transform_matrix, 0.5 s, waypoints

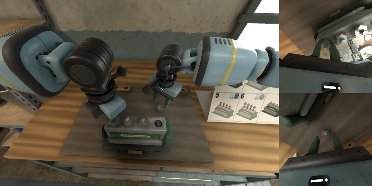R 500 -69 77, 0 0 -100, 57 82 0, 41. L 373 103 144, 0 0 -100, -63 -78 0, 27. Base. Head 3 48. Camera 195 4 473, 67 4 -74, 6 -100 0
right matrix: -0.820 0.572 0.000 0.500 0.572 0.820 -0.001 -0.069 0.000 -0.001 -1.000 0.077; gripper: 0.041
left matrix: 0.778 -0.628 0.003 0.373 -0.628 -0.778 -0.002 0.103 0.004 -0.001 -1.000 0.144; gripper: 0.027
base: 0.000 0.000 0.000
head: 0.056 0.839

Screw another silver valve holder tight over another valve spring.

right matrix: -0.820 0.572 -0.001 0.500 0.572 0.820 0.000 -0.069 0.001 -0.001 -1.000 0.076
left matrix: 0.195 -0.981 0.001 0.373 -0.981 -0.195 -0.004 0.103 0.004 -0.001 -1.000 0.144; gripper: 0.037
